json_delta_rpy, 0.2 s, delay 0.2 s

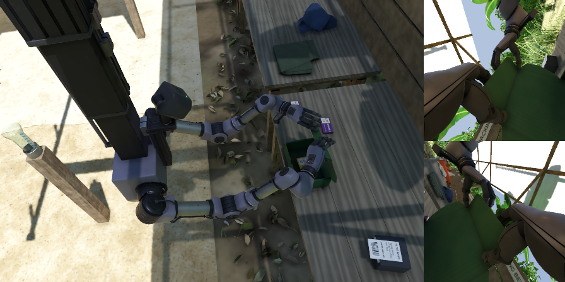R 780 -56 249, 84 38 -40, 0 72 69, 59, tips 15 10 124, 24 84 126, 5 84 125, -14 85 122, -36 84 109. L 774 79 247, 85 -43 -31, 13 74 -66, 60, tips 16 -9 124, 24 -85 126, 5 -84 125, -14 -85 121, -36 -84 110. Base. Camera 343 -723 1346, -3 59 -81, 99 -10 -11

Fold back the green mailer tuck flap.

{"right": {"position": {"x": -3.9, "y": 0.6, "z": -4.5}, "rotation": {"roll": -3.0, "pitch": -6.7, "yaw": 3.7}, "grip": 0.61}, "left": {"position": {"x": -0.5, "y": -0.8, "z": -6.5}, "rotation": {"roll": 3.3, "pitch": -6.9, "yaw": -2.1}, "grip": 0.61}}
